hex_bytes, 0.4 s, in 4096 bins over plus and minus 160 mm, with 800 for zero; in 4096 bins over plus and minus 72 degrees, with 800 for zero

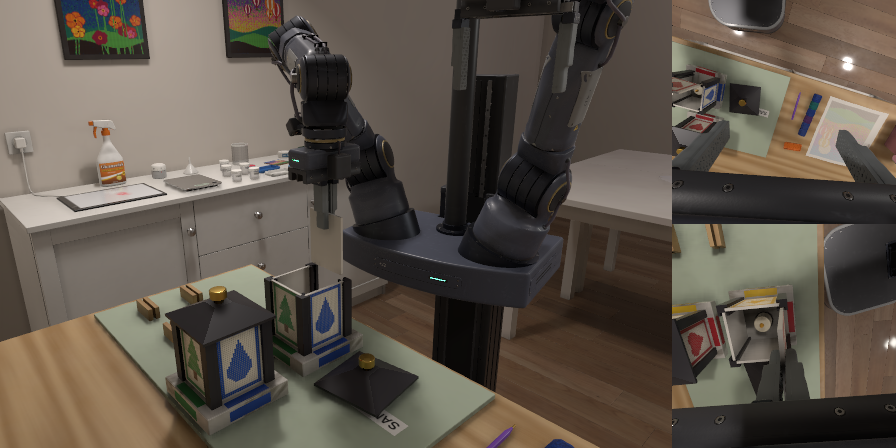R -20 254 789, 0 100 0, 76 0 65, 3. L 207 31 638, 0 100 0, 80 0 -60, 110. Base. Camera 479, 0 31 95, 100 1 0

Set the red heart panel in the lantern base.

7FD8068658037F3800FFF800800800800800800000800800800
